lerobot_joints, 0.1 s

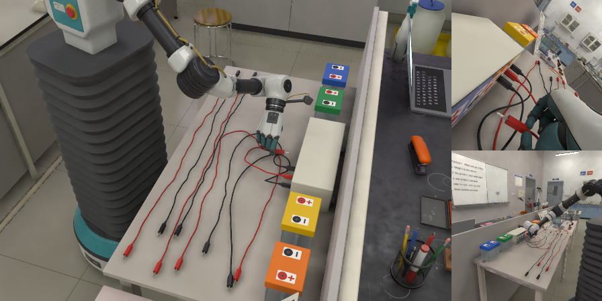R joints -19 54 79 33 -109 152, 102 -647 41, -22 -9 -97, -91 -34 24, 0, tips 17 37 105, 19 54 107, 7 45 63, -10 43 56, -22 42 51. Torso joints 412. Base. Camera -849 -1136 1019, 60 43 -67, 58 -81 0
{"j1.pos": -19.4, "j2.pos": 54.0, "j3.pos": 79.4, "j4.pos": 32.9, "j5.pos": -108.9, "j6.pos": 151.6, "grip.pos": 0, "thumb_x.pos": 17.4, "thumb_y.pos": 36.7, "thumb_z.pos": 105.3, "index_x.pos": 18.9, "index_y.pos": 54.4, "index_z.pos": 106.9, "middle_x.pos": 6.7, "middle_y.pos": 44.6, "middle_z.pos": 62.8, "ring_x.pos": -10.0, "ring_y.pos": 43.4, "ring_z.pos": 55.5, "little_x.pos": -22.0, "little_y.pos": 42.2, "little_z.pos": 50.9, "t1.pos": 412.1, "forward.pos": 0.0, "left.pos": 0.0, "turn_left.pos": 0.0}

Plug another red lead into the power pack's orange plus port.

{"j1.pos": -16.8, "j2.pos": 54.3, "j3.pos": 72.8, "j4.pos": 35.0, "j5.pos": -109.1, "j6.pos": 152.2, "grip.pos": 1, "thumb_x.pos": 18.4, "thumb_y.pos": 39.7, "thumb_z.pos": 103.9, "index_x.pos": 19.4, "index_y.pos": 50.8, "index_z.pos": 105.1, "middle_x.pos": 6.7, "middle_y.pos": 44.6, "middle_z.pos": 63.4, "ring_x.pos": -10.1, "ring_y.pos": 43.7, "ring_z.pos": 55.3, "little_x.pos": -21.6, "little_y.pos": 42.3, "little_z.pos": 51.0, "t1.pos": 412.1, "forward.pos": 0.0, "left.pos": 0.1, "turn_left.pos": 0.0}
